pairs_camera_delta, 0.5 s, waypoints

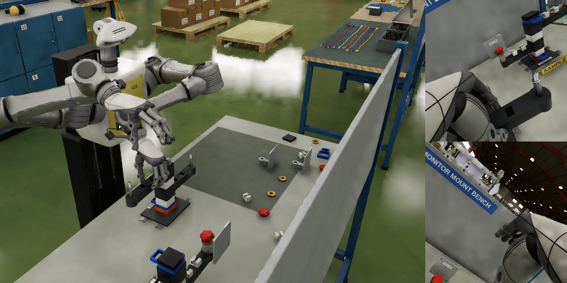R -153 -1 1015, 34 92 20, 78 -16 -61, 104, tips 9 -10 133, 25 112 135, 6 113 135, -11 113 131. L -208 136 1304, -8 92 38, -86 -26 44, 30, tips 15 -26 134, 21 -72 135, 5 -72 135, -13 -71 131. Base. Camera 940, 1 -87 -50

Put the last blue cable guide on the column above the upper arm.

R: position x=+0 y=+0 z=+0 rotation rx=-0.1 ry=+0.0 rz=+0.0 thumb thumb_x=+0 thumb_y=+0 thumb_z=+0 index index_x=+0 index_y=+0 index_z=+0 middle middle_x=+0 middle_y=+0 middle_z=+0 ring ring_x=+0 ring_y=+0 ring_z=+0 | L: position x=+0 y=+0 z=+0 grip=+16 thumb thumb_x=-1 thumb_y=+6 thumb_z=+0 index index_x=+3 index_y=-10 index_z=+0 middle middle_x=+1 middle_y=-10 middle_z=+0 ring ring_x=+1 ring_y=-10 ring_z=+0 | base forward=+0 left=+0 turn_left=+0.0
